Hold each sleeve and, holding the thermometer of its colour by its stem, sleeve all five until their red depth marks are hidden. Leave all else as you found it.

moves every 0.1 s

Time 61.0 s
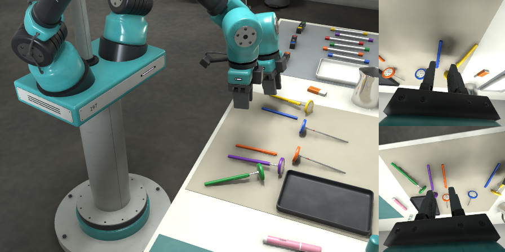C537 R534652477509600497531500595030 L562672523523596487550500587028

L493499495
hold
hold
L504506498
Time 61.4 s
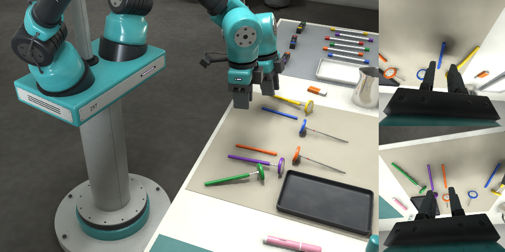C537 R534652477509600497531500595030 L561672522523597487549500587028

L508513495501500500500
R500500500 L514521491
L517527489500500501500
L515527491
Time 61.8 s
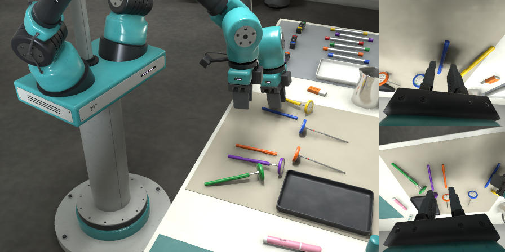C537 R534652477509600497531500595030 L567682518521597488549500587028

L511522494
L506515497
L502510499
hold
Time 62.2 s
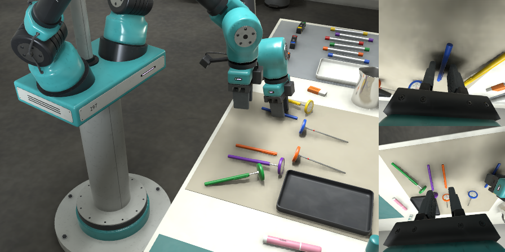C537 R534652477509600497531500595030 L569688517522597488549500587028

L500501500
hold
hold
L500501500500500500492
L500500500
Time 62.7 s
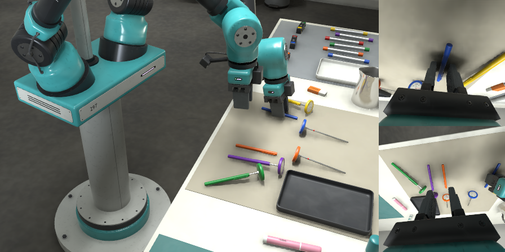C537 R534652477509600497531500595030 L570688517522597488549500587021

hold
L500500499
hold
L500500500500499500480
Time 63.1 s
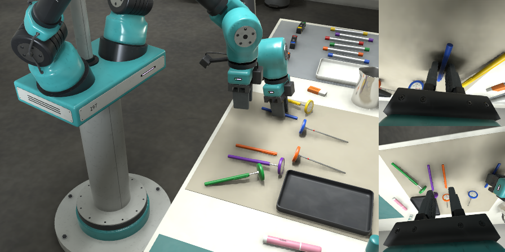C537 R534652477509600497531500595030 L569688517522597488549500587016

hold
L500500500500500500500
hold
L500496500500501500500
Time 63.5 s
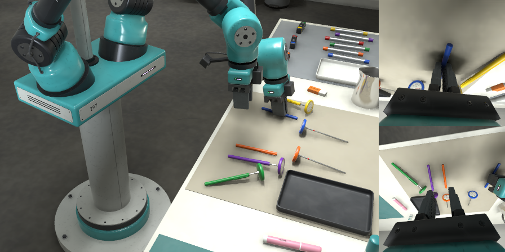C537 R534652477509600497531500595030 L569688517522597488549500587008

L500489500500503500500
L501480500501507500500
L502472501502510501500
L505470504503514501500
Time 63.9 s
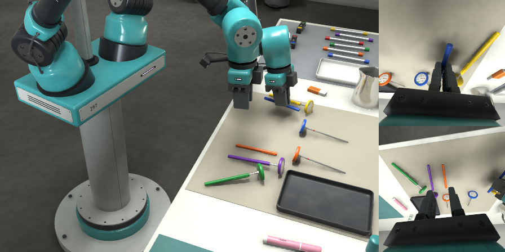C537 R534652477509600497531500595030 L570679517520597487557499582008

L508478507503517501500
L511485508503518501500
L512489509503518502500
L513492510503518502500
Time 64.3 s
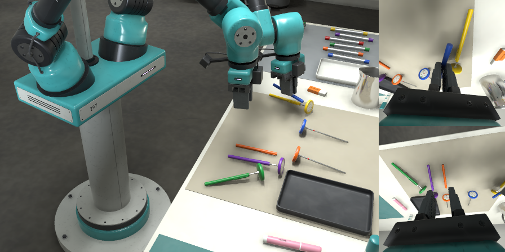C537 R534652477509600497531500595030 L575671521513598486579498562008

L513494510502519501500
L513495510502519501500
L513496510502518501500
R503501501500500500497 L512497510501519501500
